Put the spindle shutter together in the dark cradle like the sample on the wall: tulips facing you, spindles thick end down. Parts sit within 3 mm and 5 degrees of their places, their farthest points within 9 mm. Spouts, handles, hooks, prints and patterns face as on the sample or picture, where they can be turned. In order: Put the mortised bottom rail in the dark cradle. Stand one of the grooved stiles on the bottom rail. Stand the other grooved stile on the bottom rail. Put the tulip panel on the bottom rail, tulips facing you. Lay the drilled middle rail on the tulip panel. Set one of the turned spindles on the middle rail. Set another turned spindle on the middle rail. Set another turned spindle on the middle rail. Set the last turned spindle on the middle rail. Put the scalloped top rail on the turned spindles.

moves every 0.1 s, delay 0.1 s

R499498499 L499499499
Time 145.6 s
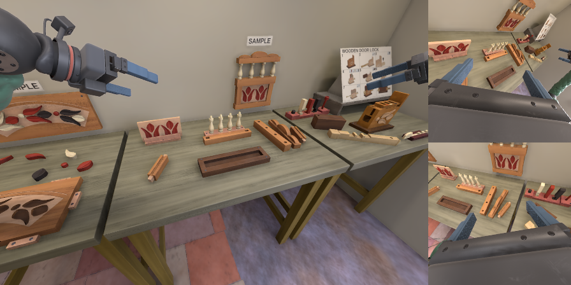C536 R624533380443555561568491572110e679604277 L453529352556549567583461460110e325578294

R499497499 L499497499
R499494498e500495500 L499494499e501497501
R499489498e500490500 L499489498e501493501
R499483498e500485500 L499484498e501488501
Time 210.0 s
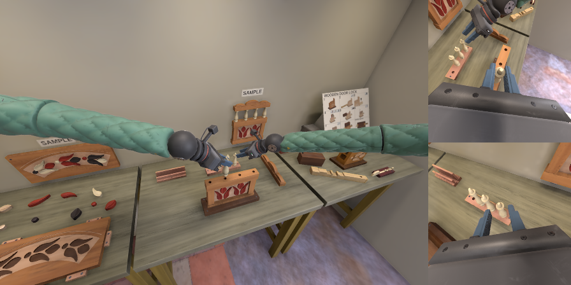C537 R534642418436565541554500584037e661554325 L513604361568564536546500411019e355534327

hold
hold
hold
L500500499
L499501499499500500500
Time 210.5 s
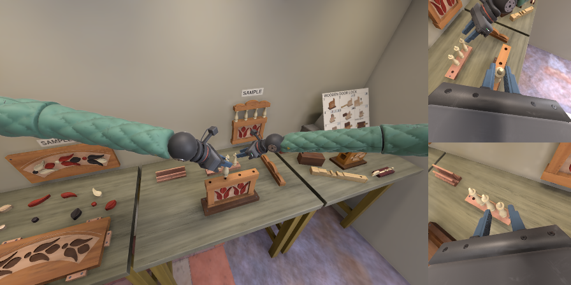C537 R534642418436565541554500584037e661554326 L513605361568564536546500411019e355536327

L499502499
L499502499
L500503499
L499504499
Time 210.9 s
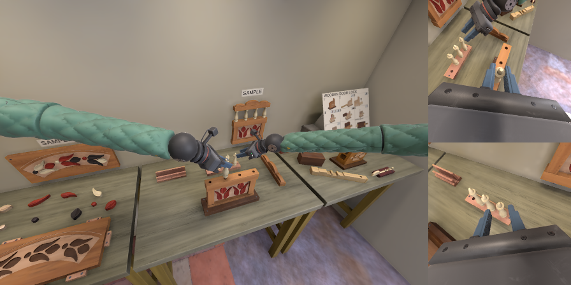C537 R534642418436565541554500584037e661554326 L513606361568564535546499411019e355536327

L499505499
L499505499
L499504498
L499506499e504502503
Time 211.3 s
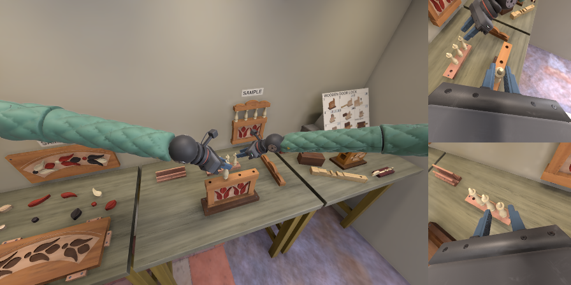C537 R534642418436565541554500584037e662554326 L513608361568564535546499411019e355539328

L499508499
L500509499
L500509499
L500509499
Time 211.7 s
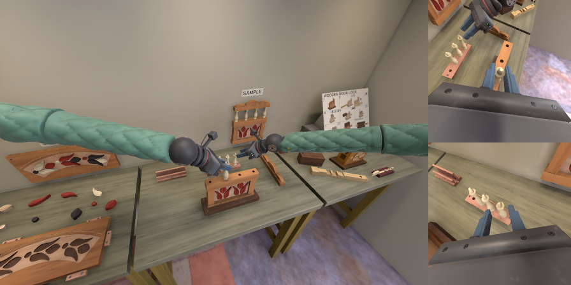C536 R534642418436565541554500584037e661554326 L513610361568564535546500411019e355540328

L499507499
L499499499500500500500
hold
hold
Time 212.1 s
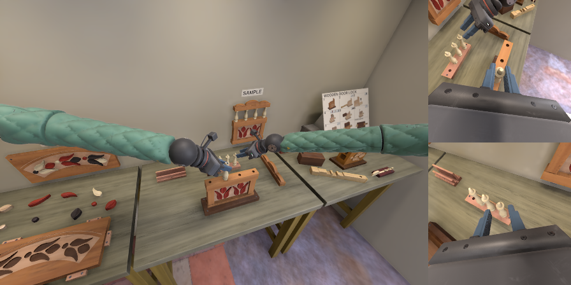C537 R534642418436565541554500584037e661554326 L513610361569564535546499411019e355541328

hold
hold
hold
R496502500 L500499499500500501516
R492507503
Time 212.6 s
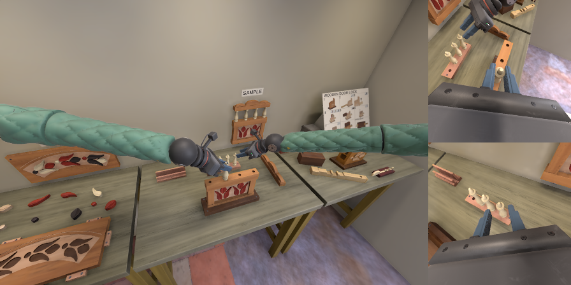C537 R534642418436565541554500584037e661554326 L513610361569564535546499411019e355541328

R488512505 L499499499
R486514506 L498498498
R487512505 L493494496
R490509503 L488489493
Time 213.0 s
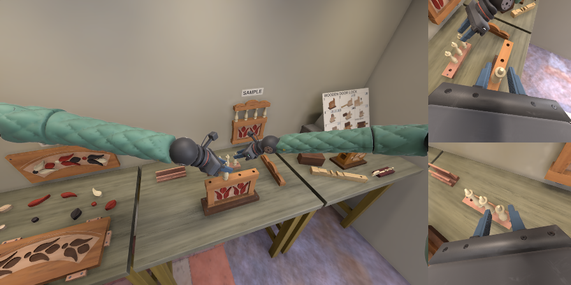C537 R530646420436565541554500584037e658557330 L513610361568564535546499411035e355540328

R492505501 L484487493e487486488
R495502500500500500463e490501510 L482488496e488484487
R498501499e492499508 L483493507e491485490
Re492500506 L484499519499500500503e494487493
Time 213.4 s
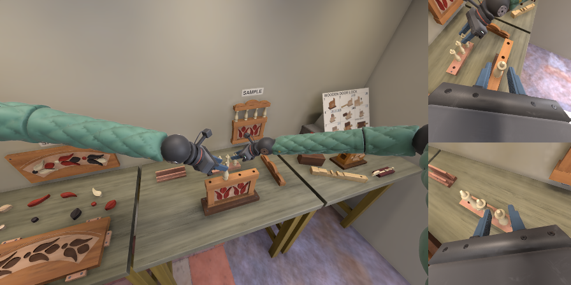C537 R527650422436565541554500584037e655559332 L507606359568564535546500411035e350536323

L486506531e502488499
L488511539500500500500e508489504
L491514545e515488510
R498499498 L492517549e520488514
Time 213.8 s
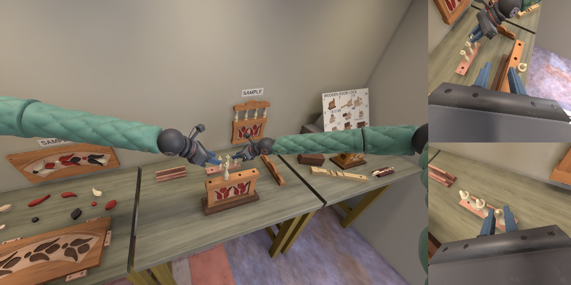C537 R527650422436565541554500584019e655559333 L502608372568565534546499411038e349531321

R498494498 L494518545e523489516
R498487498 L495520542501500500500e526489518
R498478496 L497520536e528491519
R498472493 L498522533e525502519
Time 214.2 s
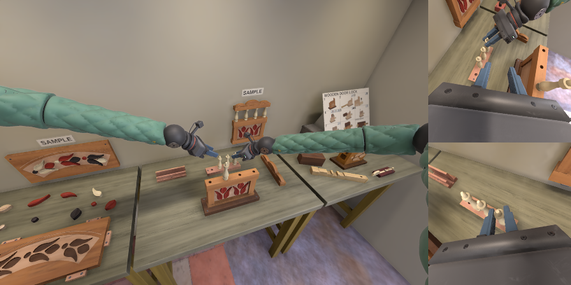C537 R527648422436565540554500584019e655558332 L499617391568564534546499411038e357527326

R498470486501498500500 L500525528e519519518
R497468480501496500500 L502526524e512536516
R496466472500494500500 L504527519e507545513
R496463465500493500500 L504529515e510543513
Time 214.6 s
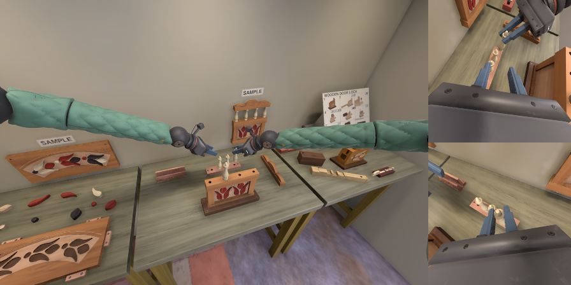C537 R527636417435565540551500586019e659553328 L499627405568564534546499411038e362534331

R496461459500492500500 L505528510e512534512
R496461456499491500500 L506523506e514521511
R495464454499491500500 L505517502e511515508
R495465453500491500500e512494484 L503510500e510510506
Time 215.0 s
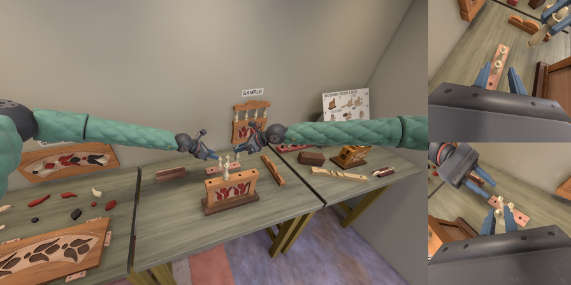C537 R526619400430565531540500591019e668546317 L502640411568564535546499411038e365548335

R496466453500491500500e511494484 Le507505504
R495466452500491500500e510495484
R495471453499492500500
R496476457499493500500
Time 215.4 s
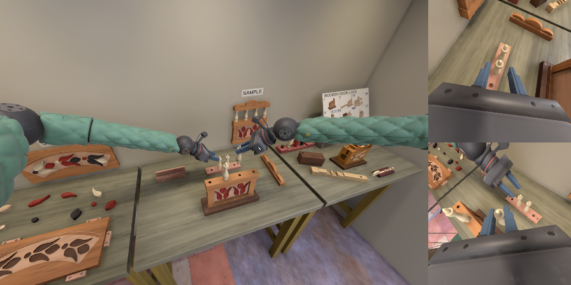C537 R524607383428565524530499595019e672544310 L502642411568564535546499411038e365550336

R497485464500495500500 L500499498
R497493471500496500500
R498503481
R498509488
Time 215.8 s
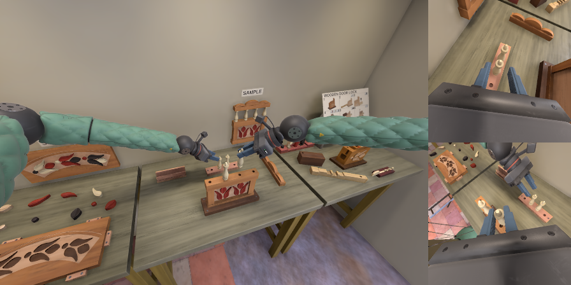C537 R523600368426565518523500597019e676545304 L502642412568564535546500411038e365550336

R498510494
R499508497e496501506
Re496497506
hold
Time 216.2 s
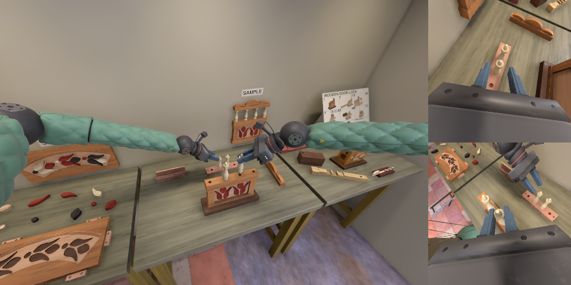C537 R523605365426565517522500598019e676546303 L502642411568564535546500411038e365549336

hold
hold
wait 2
R499499499
R499500499
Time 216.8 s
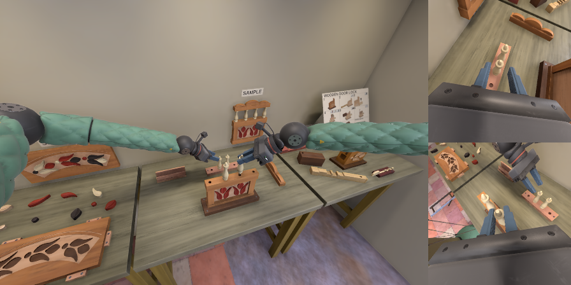C537 R523605365426565517522500597019e676545304 L502642411568564535546500411038e365550336

R499501499
R499502498499500500500
R499503498
R499504499
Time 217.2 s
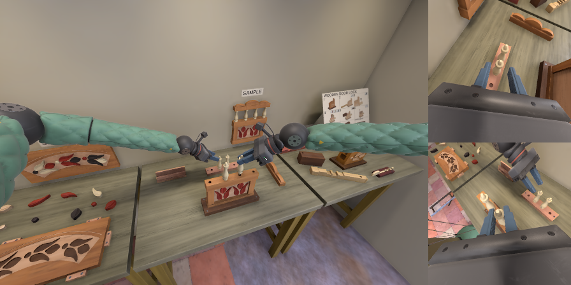C537 R523606365426565516522501597019e676546304 L502642411568564535546500411038e365550336

R499504499
R499504498
R499505498
R499506498
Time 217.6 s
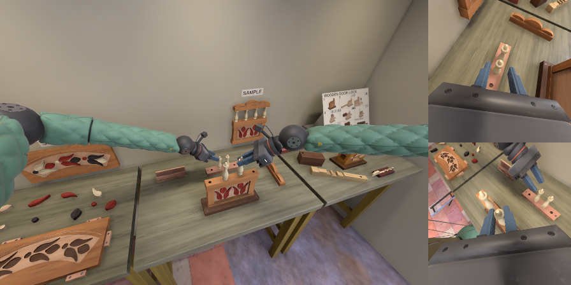C537 R523608365426565516522501598019e676546304 L502642411568564535546500411038e365550336

R499507499500500500500
R499507499
R499508499
R498508499
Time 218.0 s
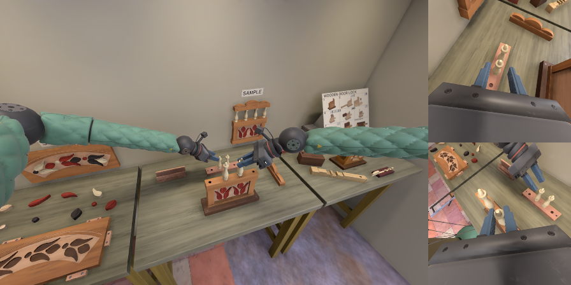C536 R524610366425564516522501598019e676547304 L502642412568564535546500411038e366550337

R498507499
R499499499500500500500 L500499498
hold
R498499499500500499500
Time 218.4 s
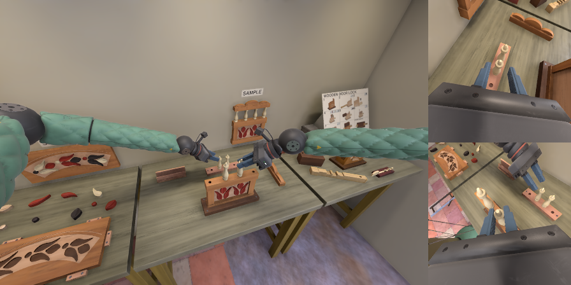C536 R524611366425564516522501598019e676548304 L502642412568564535546500411038e366550337

hold
hold
hold
R498499498500500499516 L503502499
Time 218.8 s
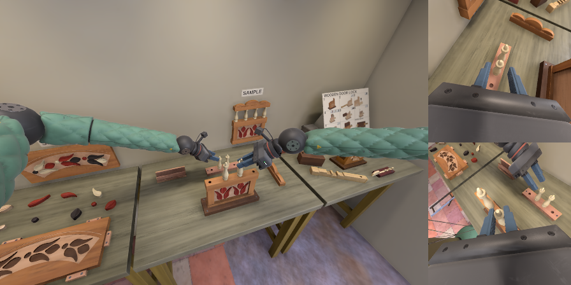C537 R523611365425564516522501598019e676548304 L502642412568564535546499411038e365550336

L507507501
L511512503501500499500
L513514504
L512512502
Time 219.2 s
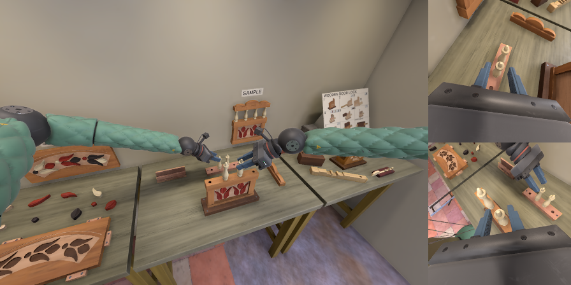C537 R523611365426565516522501598035e676548305 L505645413569564535546500411038e368553338

L509509501e516508509
L506506500e514503508
R500498498e498501503 L504503499501500500462e513502505
R505494497 L502501498
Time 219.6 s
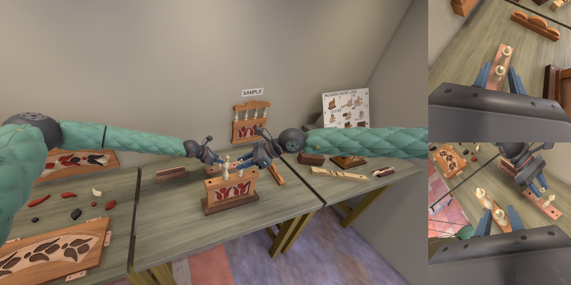C537 R523610365426565516522501598035e676547304 L509649415569563535546500411038e371557340

R510489496
R515489496
R515488500
R512493509500501500500
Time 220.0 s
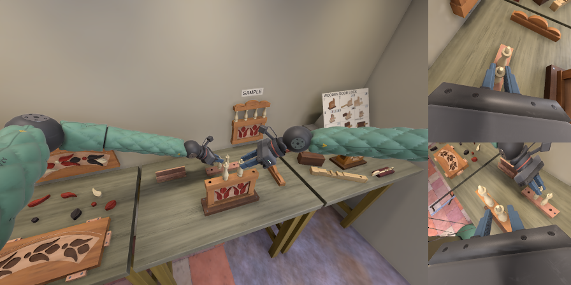C537 R528608365426565516522501598035e679548299 L509650415569563536546501411019e372559340

R508499518500503500503 L500498498
R503505529500505500500 L500493498
R499509536500506500500e486496525 L500486497
R496514543501507499500e482496532 L499478495
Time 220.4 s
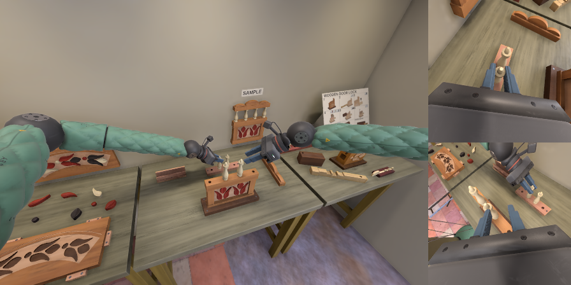C537 R531607372426565519526501597038e679549299 L509649415569563536546501411019e371558340

R494517546501509499500e481497534 L498472492
R493518542501509500500e479498534 L497468485
R492518538501508500500 L496467477
R492519534500507499500 L494465468e483486489
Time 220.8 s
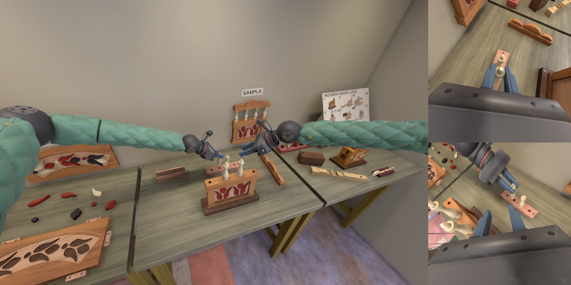C537 R529616393429565528538500593038e670547313 L508637411569563536546501411019e366551336

R492522530500507499500 L493464462e481486487
R491524527501507500500 L492463458499500500500e479486485
R491527525501507500500 L492463455e479487484
R491529522500507500500 L491466454e479487483
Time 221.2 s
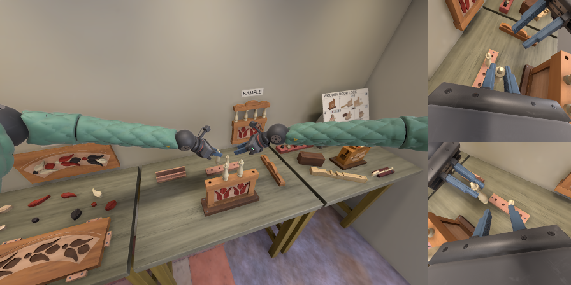C537 R527625404432565534545500589038e665548321 L506625398569563536546500411019e359548331

R491531518500507500500 L491467455e480487483
R492528512500505499500 L491468454e482485483
R493521507501503499500 L491468454e483486483
R495515503 L491472453e484489483
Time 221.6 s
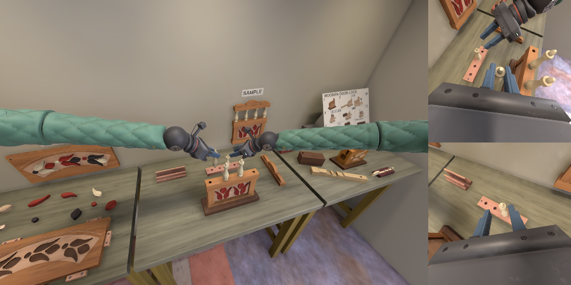C537 R524637413436566540553500585038e659554329 L502611380568564536546500411019e349542322

R497508500 L491476457e485492484
R498503499 L493485463e489496488
L494492470e491500491
L495502479e494506495
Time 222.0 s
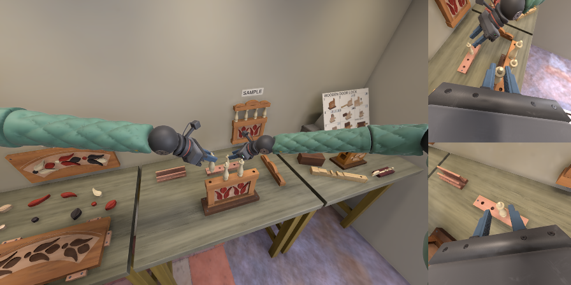C537 R523642414437566541554499584038e657557331 L499601363568564536546500411019e341539315

L497510487e497510499
L498511493
L499508497
L499504498
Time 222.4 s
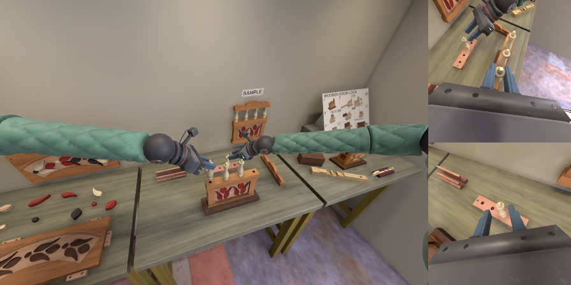C537 R523642414437566541554499584038e657557331 L498604357569564535546500411019e339542313

hold
hold
hold
hold
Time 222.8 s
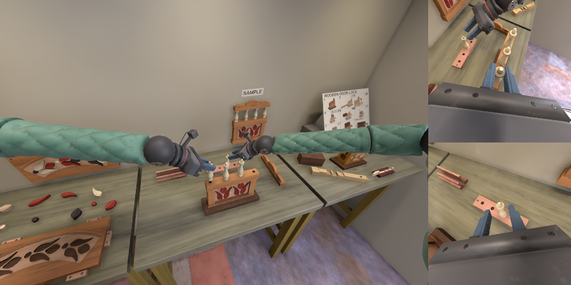C537 R523642414437566541554499584038e657557331 L498605356569564535546500411019e339544313

L500500499
L500501498501500500500
L500502498
L499503498
L499504498
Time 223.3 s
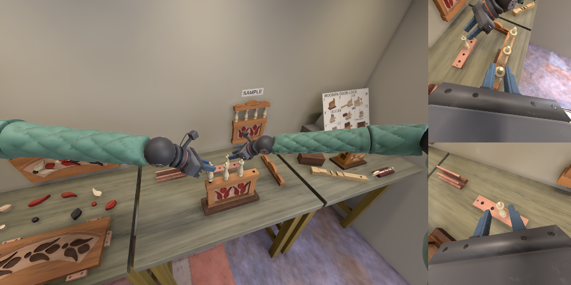C537 R523642414437566541554499584038e657557331 L498606356568563536546501411019e339545313

L499504498
L499504499
L499504499
L500505498
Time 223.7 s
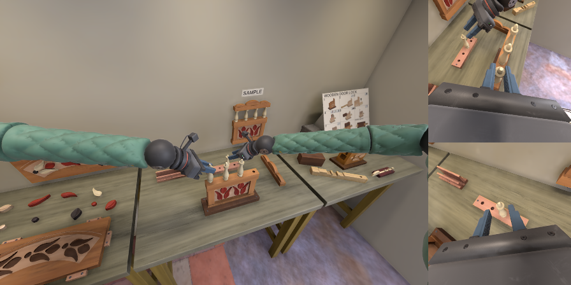C537 R523642414437566541554499584038e657557331 L498608356569563536546501411019e339547314

L500507498
L500508499
L499509499e503504503
L499509499e503504503
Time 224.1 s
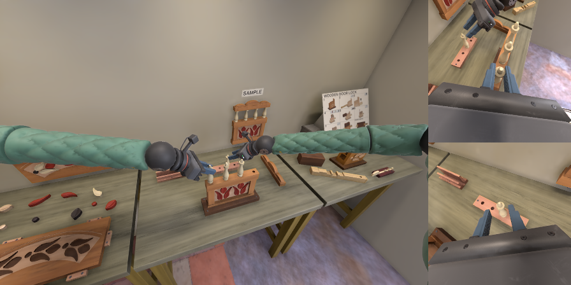C536 R523642415437566541554499584038e657557331 L498610357569563536546501411019e339549314

L500509499e504504504
Le504504504
L499499499500500500500
L499499499
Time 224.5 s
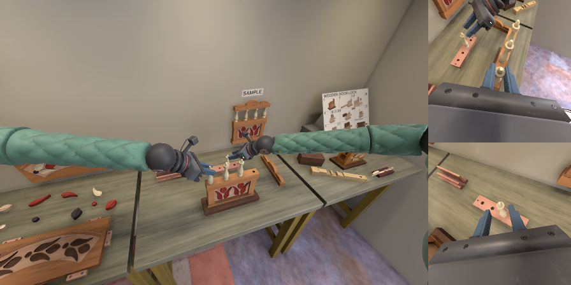C536 R523642415437566541554499584038e657557331 L498611357569563536546501411019e339550314

hold
hold
hold
hold
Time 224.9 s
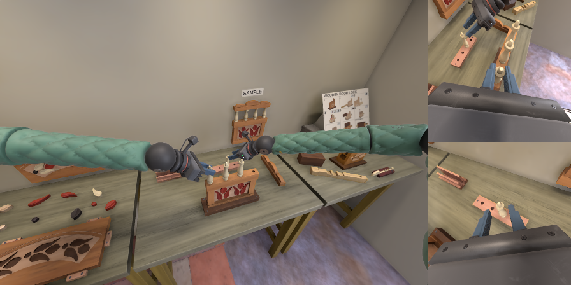C537 R523642414437566541554499584038e657557331 L498611356569563536546501411019e339550313

R496503500 L500499498500500500516
R492507503
R488512505
R487514506500500501500 L499498498
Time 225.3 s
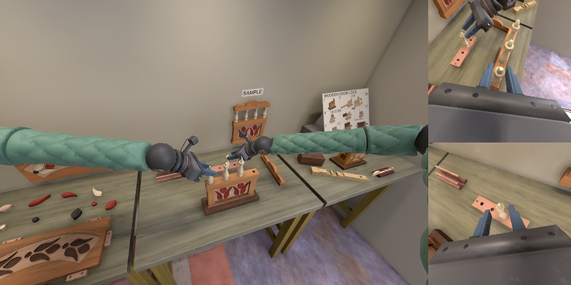C537 R520645416437566541554499584038e655560333 L498611356569563536546501411035e339550314

R488513505 L495495496
R490509504 L490491494
R493505502 L485489492
R496503501500501500462 L483490492e488488485
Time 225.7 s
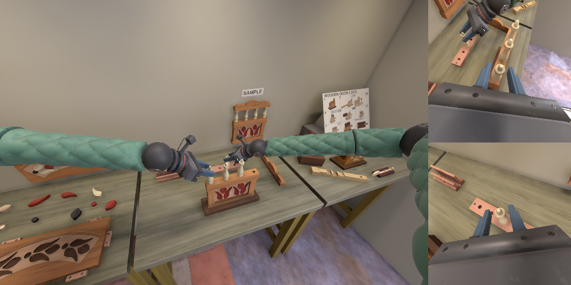C537 R516650418436565541554500584038e652563336 L495609355569563536546501411035e337549311

L481495492e488488484
L478500494e486494481
L472505496e483497476
L465510497e479497470
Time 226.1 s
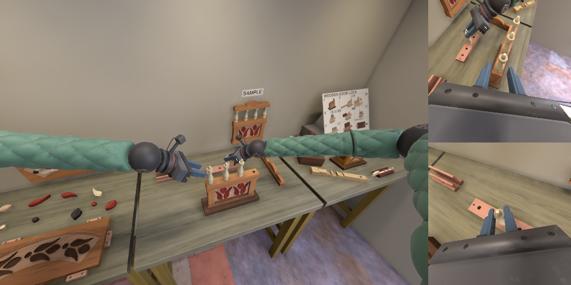C537 R516650419436565541554500584019e651564337 L487608353569563536546501411035e331545304

L460514497e478499466
R498498498 L457517497e478498464
R498493498 L459518497
R499486499e496488505 L462517498
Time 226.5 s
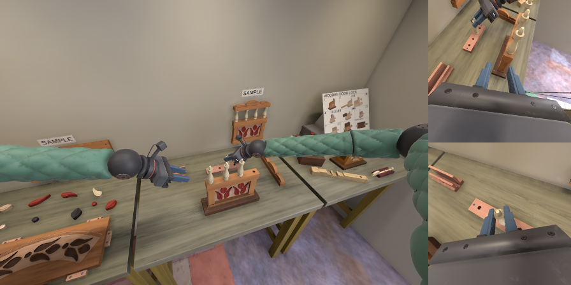C537 R516650419436565541554500584019e651564337 L470614352569563536546501411035e321545289

R501479497e497483504 L472513498500500501500
R502473494 L480509499
R505468488 L488506499
R509466482 L493503499
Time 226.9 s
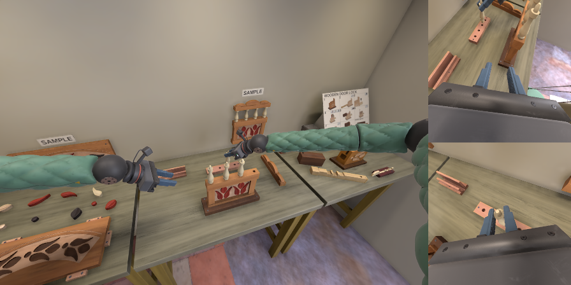C536 R517641418436565541554500584019e653559336 L459619352569563536546501411035e316545277

R513463475e515482484
R514463470
R516462466
R517465463
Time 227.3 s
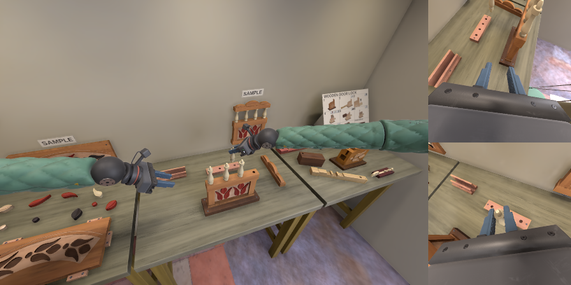C536 R522627407436565542555500584018e661553327 L458621352569563536546501411035e315545275

R519463461e524488468
R519464461e523489467
R518467461500499499500e522492467
R518469461e519497467
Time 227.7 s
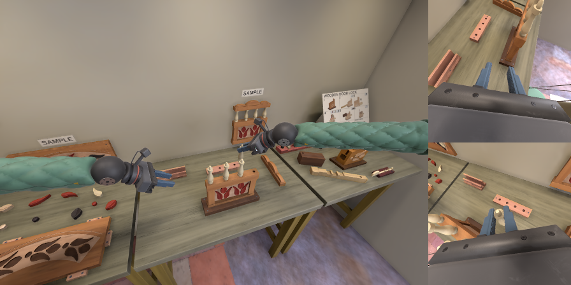C536 R530611392436565542555500584018e672548312 L458620352569563536546501411035e315545276

R517473464e518497468 L500500499
R516479468
R512486473
R510495478
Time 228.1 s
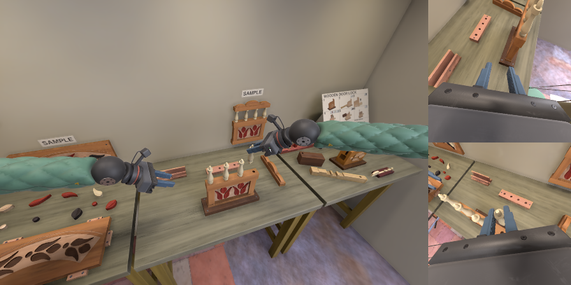C536 R537601376437565541554499584018e682548294 L457621353569563536546501411035e314545276

R507503484
R504509490
R502510495
R500507498
